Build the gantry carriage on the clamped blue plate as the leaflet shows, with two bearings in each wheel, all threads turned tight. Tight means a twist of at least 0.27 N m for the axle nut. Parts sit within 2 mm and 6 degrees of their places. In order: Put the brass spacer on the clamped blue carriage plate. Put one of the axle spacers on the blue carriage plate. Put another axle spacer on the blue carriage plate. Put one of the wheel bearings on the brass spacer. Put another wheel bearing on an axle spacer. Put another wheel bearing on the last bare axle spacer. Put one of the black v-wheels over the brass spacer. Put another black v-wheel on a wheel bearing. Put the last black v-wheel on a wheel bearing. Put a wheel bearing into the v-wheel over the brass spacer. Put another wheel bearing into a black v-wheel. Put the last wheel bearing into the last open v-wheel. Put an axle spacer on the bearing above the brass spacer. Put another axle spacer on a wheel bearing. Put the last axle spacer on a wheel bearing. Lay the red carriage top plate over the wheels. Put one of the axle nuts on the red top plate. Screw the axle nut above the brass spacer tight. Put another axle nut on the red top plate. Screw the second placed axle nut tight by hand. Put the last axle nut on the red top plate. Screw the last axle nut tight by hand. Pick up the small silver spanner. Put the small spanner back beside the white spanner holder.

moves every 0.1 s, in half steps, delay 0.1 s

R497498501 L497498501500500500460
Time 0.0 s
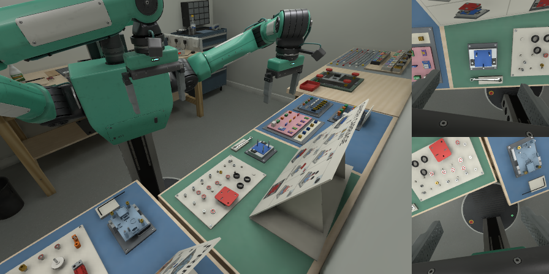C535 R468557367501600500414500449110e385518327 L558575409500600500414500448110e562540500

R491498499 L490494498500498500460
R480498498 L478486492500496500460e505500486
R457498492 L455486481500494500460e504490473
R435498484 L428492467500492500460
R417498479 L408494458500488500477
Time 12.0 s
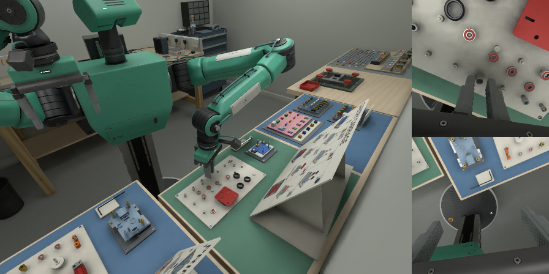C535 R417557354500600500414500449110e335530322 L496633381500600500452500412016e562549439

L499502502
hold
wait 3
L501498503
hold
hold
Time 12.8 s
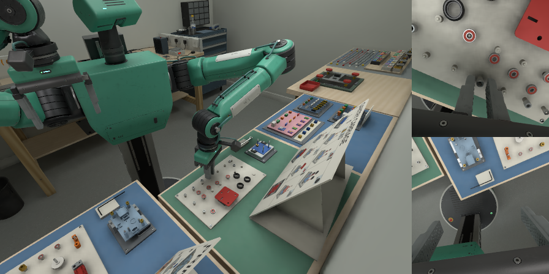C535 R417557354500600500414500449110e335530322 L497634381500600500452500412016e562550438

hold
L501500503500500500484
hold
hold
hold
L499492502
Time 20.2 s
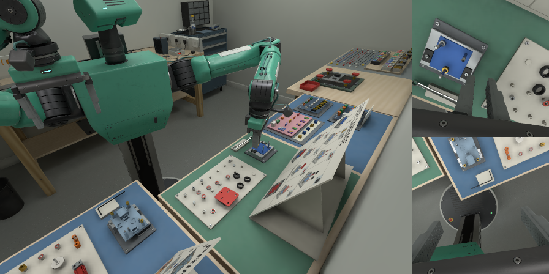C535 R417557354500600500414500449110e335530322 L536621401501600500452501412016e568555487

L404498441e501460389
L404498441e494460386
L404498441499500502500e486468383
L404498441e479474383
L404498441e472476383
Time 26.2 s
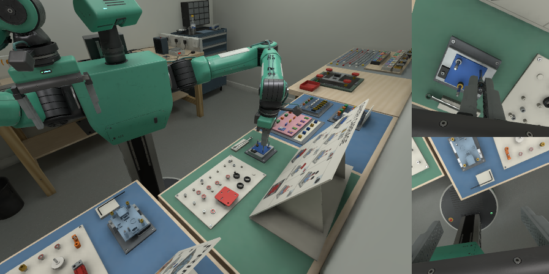C535 R417557354500600500414500449110e335530322 L550622408500600500452500412008e567561499

hold
L496498499
L494498498
hold
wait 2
L499502502
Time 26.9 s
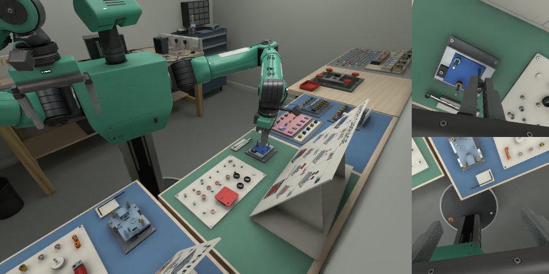C535 R417557354500600500414500449110e335530322 L549622407500600500452500412008e567561499

L499508502
L499516502
L499522502
L497532501
L497536501
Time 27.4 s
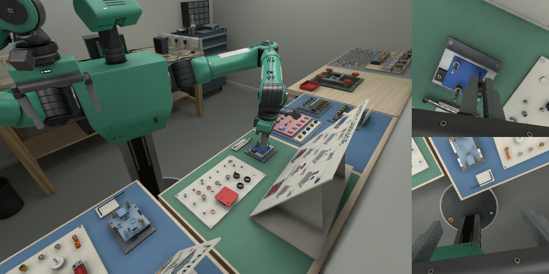C535 R417557354500600500414500449110e335530322 L549626408500600500452500412008e567562498

L497530501e502498494
L497518501
hold
L497500501
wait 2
L497500501501500498514
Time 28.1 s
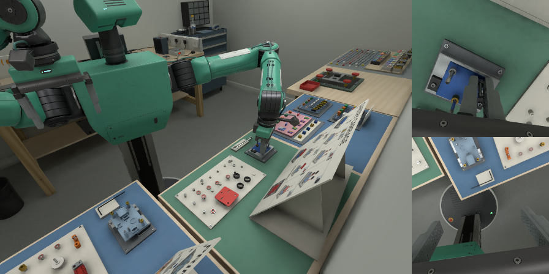C535 R417557354500600500414500449110e335530322 L549632408500600500452500412008e567562498

hold
hold
hold
L499488502
L499474502
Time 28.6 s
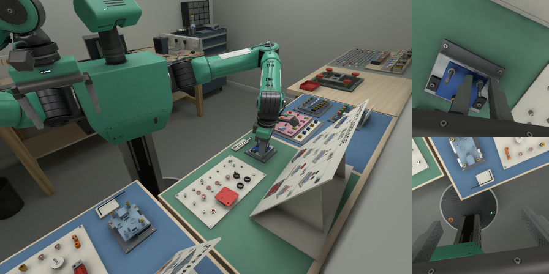C535 R417557354500600500414500449110e335530322 L549633407500600500452501412022e567562497

L497460501
L494450498
L482454487
L460468467
L439484448e511462428
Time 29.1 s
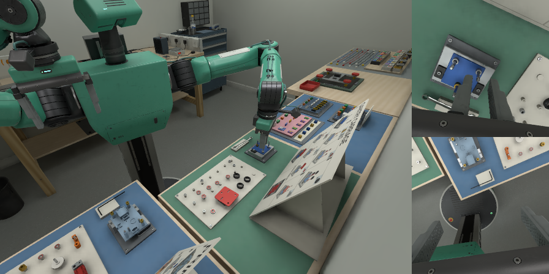C535 R417557355500600499414500449110e335530322 L547622406501600500452500412022e568559493

L423494435499500502500e509460406
L414498431e504460393
L412498430e496464386
L412498430e490470384
L412498430e483474384
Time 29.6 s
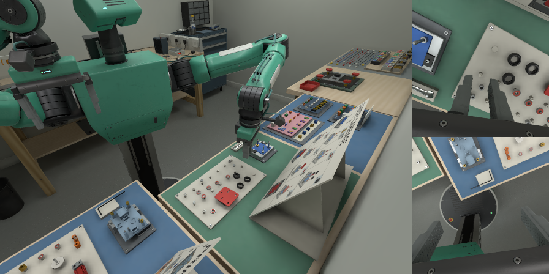C535 R417557354500600500414500449110e335530322 L528621389500600500452500412022e568550471

L412498430e476478384
L415500429e469482386
L414504431e464488390
L416510432e459494394
L426520439e458506403
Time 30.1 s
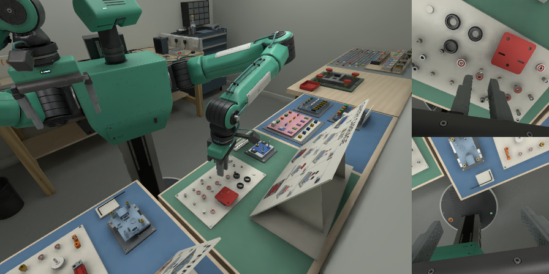C535 R417557354500600500414500449110e335530322 L505621370501600501452501412022e561544439

L439534451e466514423
L460538470
L482532487
L496518499
L501508503
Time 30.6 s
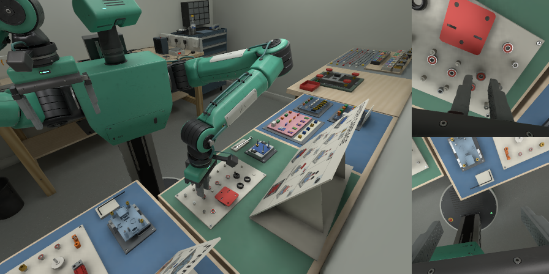C535 R417557354501600500414500449110e335530322 L491630358501600500452501412022e553547420

L501500503
hold
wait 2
L501498503
L502498504
hold
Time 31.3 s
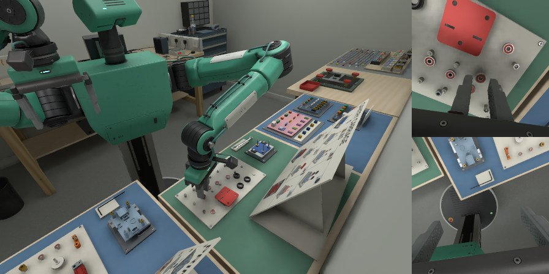C535 R417557354501600500414500449110e335530322 L491631358501600500452500412022e553547421

hold
hold
L499508502
L499516502
L499516502
L502512501
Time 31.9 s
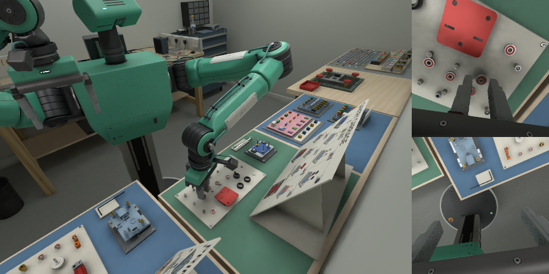C535 R417557354501600500414500449110e335530322 L491633358501600500452500412022e553548420

L501508503
hold
hold
hold
L499498502500500500477
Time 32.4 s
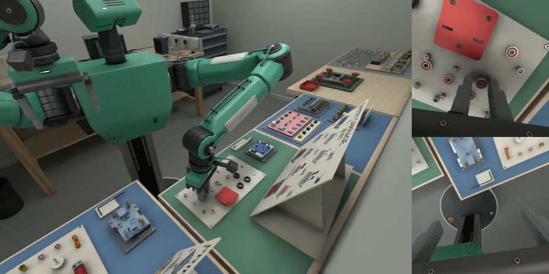C535 R417557354501600500414500449110e335530322 L491635358501600500452500412022e553549420

hold
hold
hold
L502490501
L502478501
L504462508
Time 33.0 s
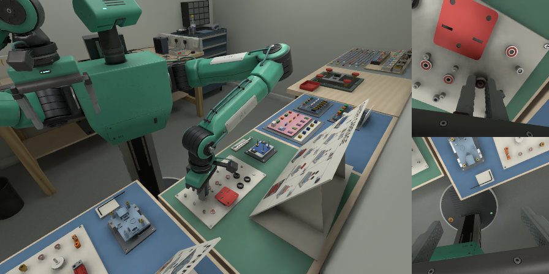C535 R417557354501600500414500449110e335530322 L491633358501600500452500412014e553548420

L514450519
L531448536e521474551
L552456555e533478576
L563468570e540492593
L569482577e540504601
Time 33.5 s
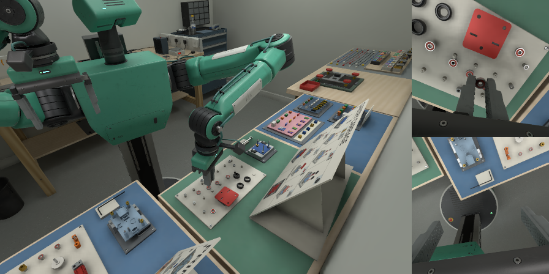C535 R417557354501600500414500449110e335530322 L500622367500600500452500412014e560543438

L572492579e536512605
L572496579e531518609
L569498579e526522613
L569496579e517528612
L572498579e511532614
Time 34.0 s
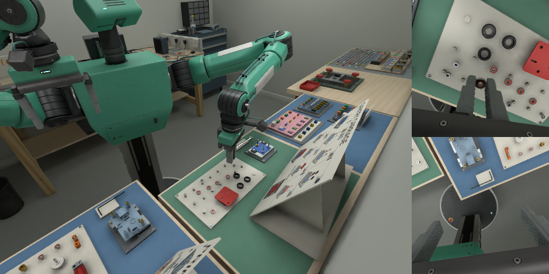C535 R417557354501600500414500449110e335530322 L519620389500600500452499412014e568549469

L572498579e504536614
L569498579e496542611
L569498579e488546609
L564500573
L556502563
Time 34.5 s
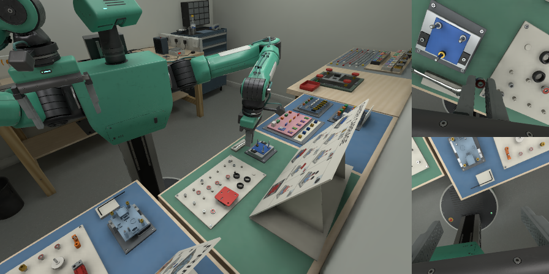C535 R417557354500600500414500449110e335530322 L536620408499600499452499412014e567558496

L541506546
L523508526
L509508511
hold
L497498501499500497500
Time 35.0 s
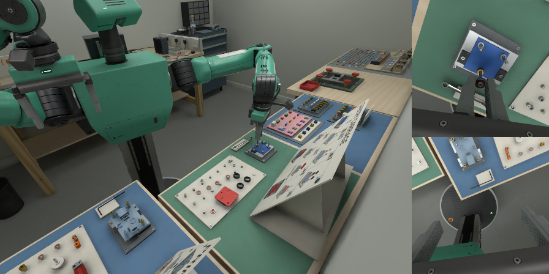C535 R417557354500600500414500449110e335530322 L546622419499600500452500412014e564566510

hold
hold
L497502501
L497506501
L497508501
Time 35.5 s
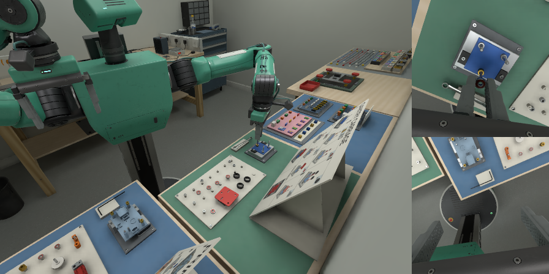C535 R417557354500600500414500449110e335530322 L546623419501600500452500412014e564566510

L499508502
L499510502
L499510502
hold
hold
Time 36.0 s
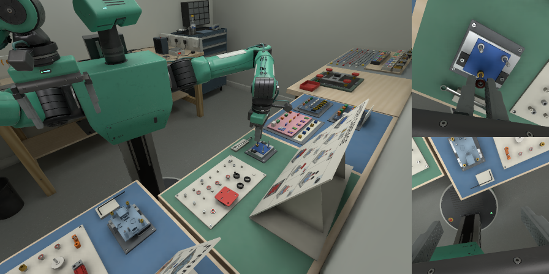C535 R417557354501600499414500449110e335530322 L546624418501600499452500412014e564567510

L499506502502500501510
L499506502502500501506
hold
L497492501
L497486501
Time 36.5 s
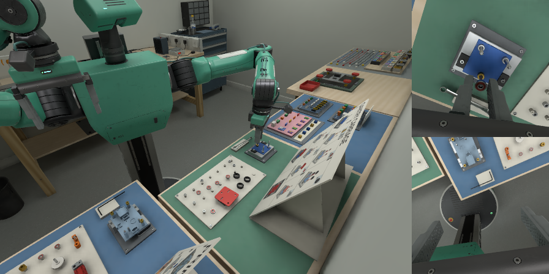C535 R417557354500600500414500449110e335530322 L546626418500600500452500412020e564567509

L497484501
L499486502
L499490502
hold
L497498501
